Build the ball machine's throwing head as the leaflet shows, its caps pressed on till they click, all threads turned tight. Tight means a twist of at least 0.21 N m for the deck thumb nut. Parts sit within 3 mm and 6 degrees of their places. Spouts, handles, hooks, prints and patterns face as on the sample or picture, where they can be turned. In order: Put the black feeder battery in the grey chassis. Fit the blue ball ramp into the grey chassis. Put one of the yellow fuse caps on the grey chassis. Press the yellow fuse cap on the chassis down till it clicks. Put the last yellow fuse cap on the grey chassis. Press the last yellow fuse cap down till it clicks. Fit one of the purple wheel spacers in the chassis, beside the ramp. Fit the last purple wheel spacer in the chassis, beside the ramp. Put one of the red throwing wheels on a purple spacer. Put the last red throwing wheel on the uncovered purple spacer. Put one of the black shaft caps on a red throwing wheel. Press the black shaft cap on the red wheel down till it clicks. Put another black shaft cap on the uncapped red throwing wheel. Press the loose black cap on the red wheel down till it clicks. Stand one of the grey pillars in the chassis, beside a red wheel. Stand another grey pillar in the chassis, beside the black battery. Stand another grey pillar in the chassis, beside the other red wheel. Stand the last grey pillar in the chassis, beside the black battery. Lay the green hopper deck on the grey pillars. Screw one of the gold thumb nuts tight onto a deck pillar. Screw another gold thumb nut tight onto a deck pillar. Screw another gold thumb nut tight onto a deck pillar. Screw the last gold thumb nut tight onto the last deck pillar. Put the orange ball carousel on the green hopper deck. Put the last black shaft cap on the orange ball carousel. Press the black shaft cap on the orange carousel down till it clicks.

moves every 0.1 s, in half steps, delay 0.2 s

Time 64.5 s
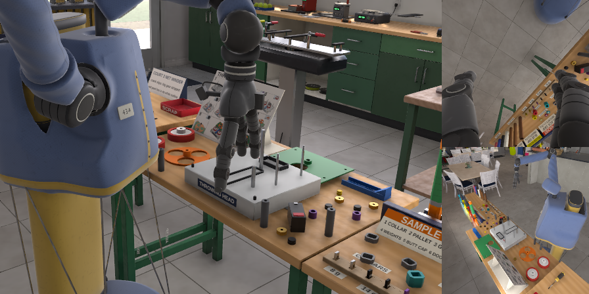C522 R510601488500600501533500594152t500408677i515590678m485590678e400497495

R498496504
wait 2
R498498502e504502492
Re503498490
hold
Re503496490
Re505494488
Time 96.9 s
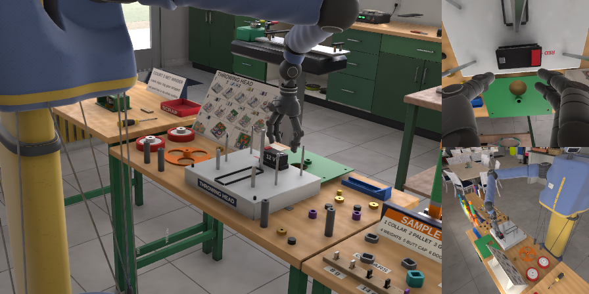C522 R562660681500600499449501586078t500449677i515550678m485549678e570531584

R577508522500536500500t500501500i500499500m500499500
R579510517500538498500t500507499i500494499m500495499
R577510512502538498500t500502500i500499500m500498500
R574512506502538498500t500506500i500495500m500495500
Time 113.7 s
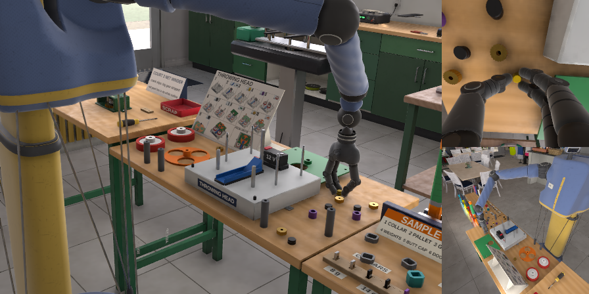C522 R607690650501600500433500575009t500484677i515515678m485514678e568537572

Rt500517492i500488495m500488495
R498498500i500487495m500488495
Rt500510496i500490497m500493498
R498494500
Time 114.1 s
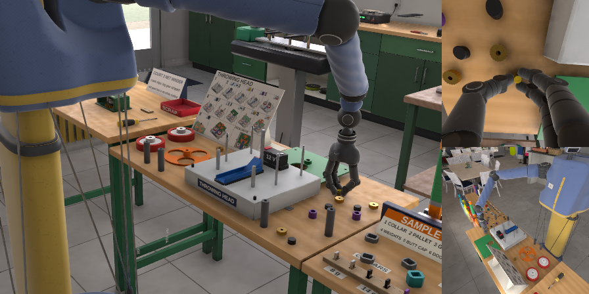C522 R607690650501600500433500575003t500487675i515514677m485511677e568537572

R496476498m500494498
R494452496t500509496i500491496
R489426481500498500500t500508497i500492497m500495498e498460464
R480414459e493448442
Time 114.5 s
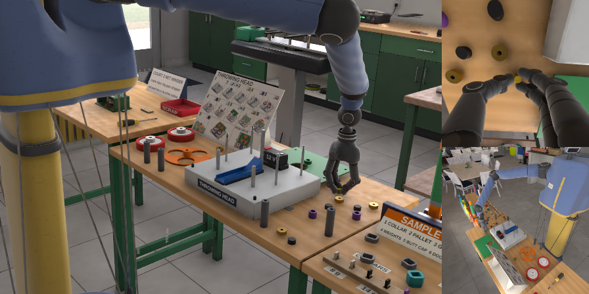C522 R607686650501600500433500575003t500487675i515514678m485511677e568534569

R466422434500494502500
R455440416498492502500t500509496i500491496m500494497
R449460407498490502500t500510496i500490496m500493497
R442474403498490502500t500511495
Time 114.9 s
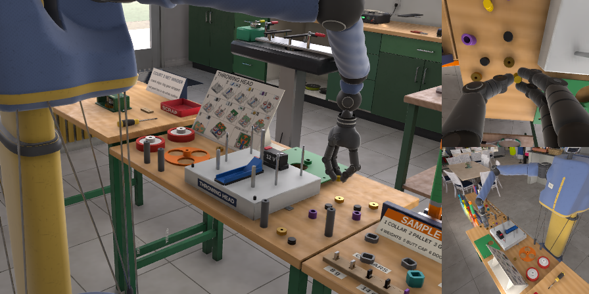C522 R601671637501600500431500572003t500487676i515514678m485511677e565525552

R434486406500490502500i500490496m500493497e463486406
R425492412500490500500
R416492425500488500500
R404494433498488502500
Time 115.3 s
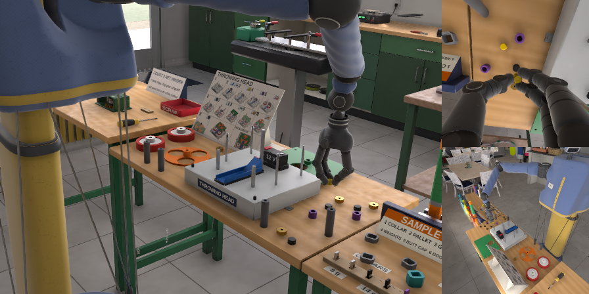C522 R588667618501600500425500567003t500487675i515513677m485511677e556521532

R397496450498488502500e462504436
R392496462500488502500e467498450
R386496476500490502500e474498461
R385496489500490500500e478506469
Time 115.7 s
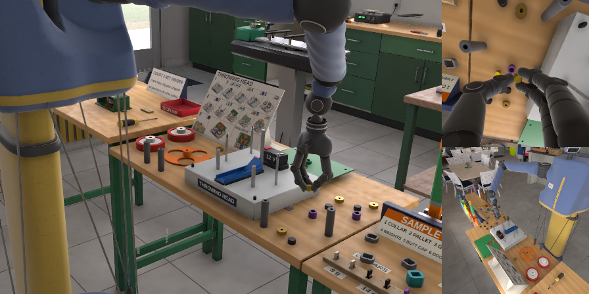C522 R567667606500600500420500560003t500487675i515513677m485511677e548521517

R384498497498490500500
R386500503500490502500t500512496i500489496m500492497
R400502506500492502500e494520494
R416504507500492502500e494526494
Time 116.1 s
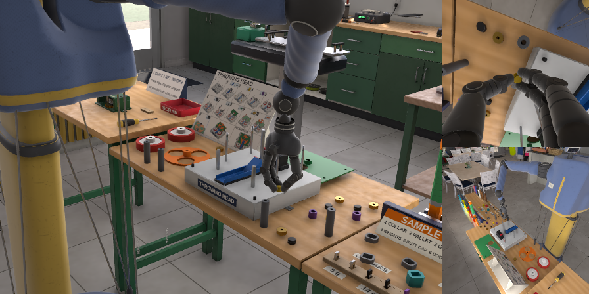C522 R541667605501600500415500553003t500487676i515514677m485511677e545523513

R444512505
R470516504t500509496i500490496m500494498
R490512501t500507497i500492497m500495498
R496502500t500506497
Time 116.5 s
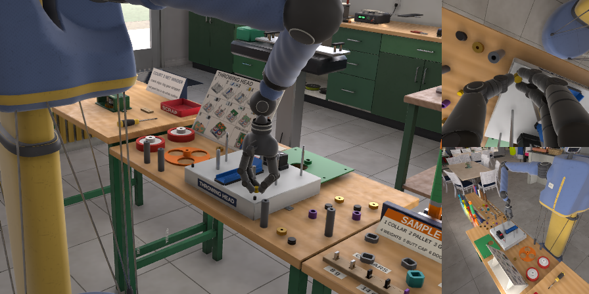C522 R531670606500600500414500551003t500487676i515514678m485511677e545527514

Rm500496498
Rt500506497i500493497
Rt500507497i500492497
R498500502t500508497m500495498
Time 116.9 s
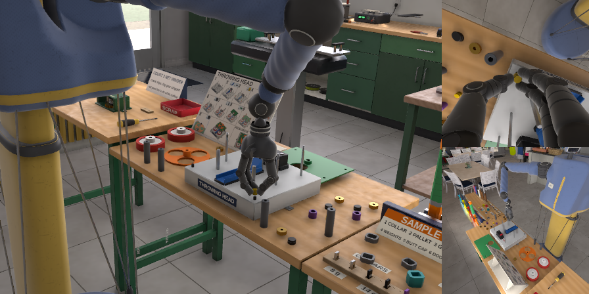C522 R531670606500600500414500551004t500486676i515514678m485511677e545528514

R498502502t500507497
R498506502t500506498i500493498m500497499
R498508502i500493497
R496508502
R496508500
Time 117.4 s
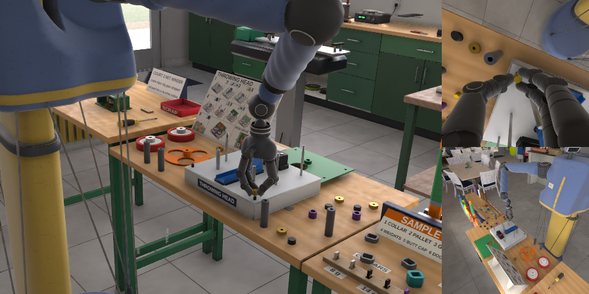C522 R531671606500600500414500551004t500486676i515514678m485511677e545528515

R498508500
R498508500
hold
hold
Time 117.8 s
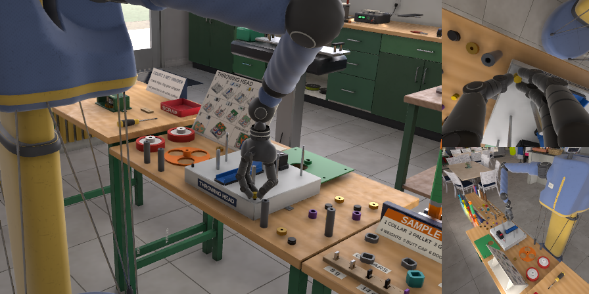C522 R531674606500600500414500551004t500486676i515513677m485511677e546529515

hold
Rt500503499i500497499m500499500
Rt500499500i500499500m500499500
Rt500498500i500501500m500502500
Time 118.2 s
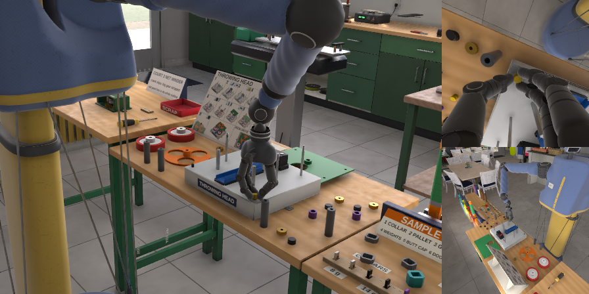C522 R531674606500600500414500551004t500486676i515513677m485511677e546529515

Rt500497500i500503500m500503500
Rt500497500i500504500m500505500
Rt500492500i500509500m500510500
Rt500491500i500512500m500514500
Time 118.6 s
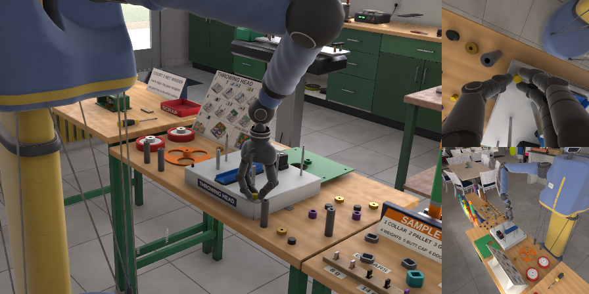C522 R531674606500600500414500551010t500483677i515516678m485514677e546529515

Ri500508500m500510501
Rt500496500i500503500m500505501
hold
hold
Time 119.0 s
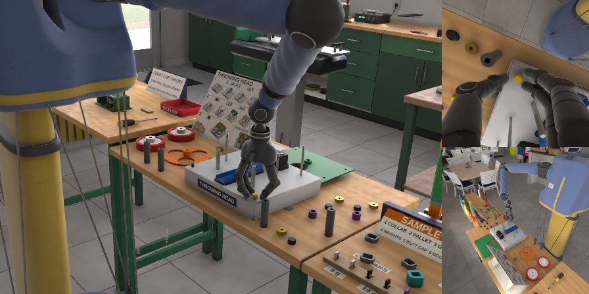C522 R531674606500600500414500551030t500473677i515526678m485526678e546529515

Rm500499500
R496496502
R494496502
R494490502
R496476502
R490470507
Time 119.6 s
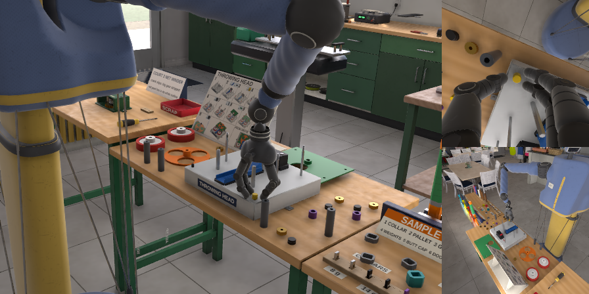C522 R531674607500600500414500551030t500473677i515526678m485525678e546529515

R475474513
R465484518
R467494518e513502519
R477504513
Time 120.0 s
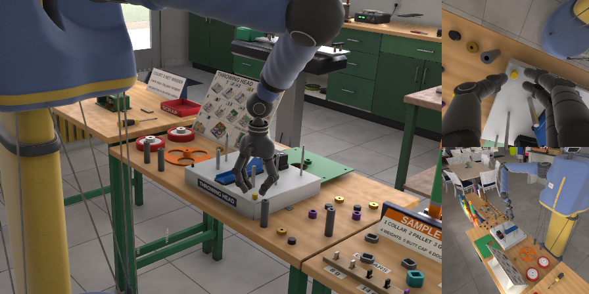C522 R528669608500600500414500551030t500473677i515526678m485525678e547529516

R488514507
R494520502
R496524498
R496530500
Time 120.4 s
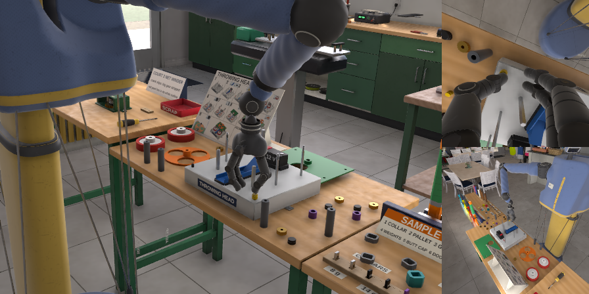C522 R524670611500600500414500551030t500473676i515526678m485525678e549530520

R496534500
R494536500t500498503
hold
Rt500496505
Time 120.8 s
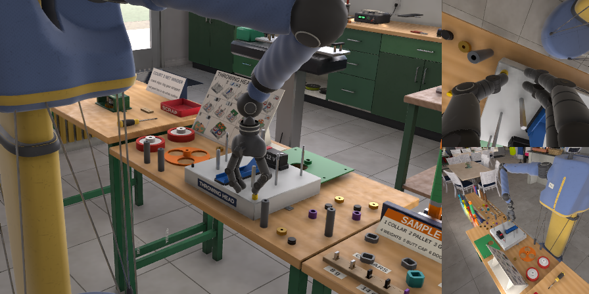C522 R525671610503600499414503551028t500475674i515526678m485525678e550530522

hold
Rt500495506
R494524500t500491506i500502500m500503500
R498508500t500490506
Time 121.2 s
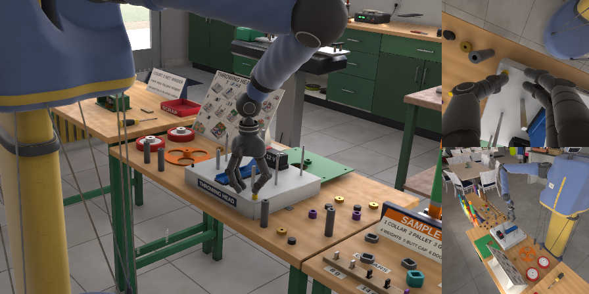C522 R525671610504600498414505551027t500476674i515526678m485525678e550531522

R502490500t500489505
R506470498504502508500t500489504
R524456497504510504500t500491502e476472461
R556452495502522502500t500502498e478468461
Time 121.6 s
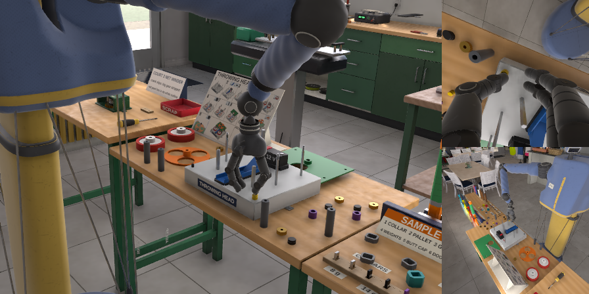C522 R525670611501600499414502551037t500468679i515527678m485528678e548529519

R584468493502530502500t500505497e478476465
R602492492502536502500e482490473
R610512492502538500500t500503498e493492488
R610524492502538500500t500501499
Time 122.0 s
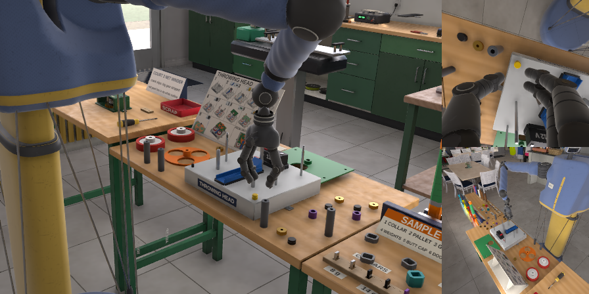C522 R542663609499600501426499567036t500469677i515528678m485528678e545525513

R608528492502538500500
R606528490502540500500
R606530490502540500500
R604534490502538500500
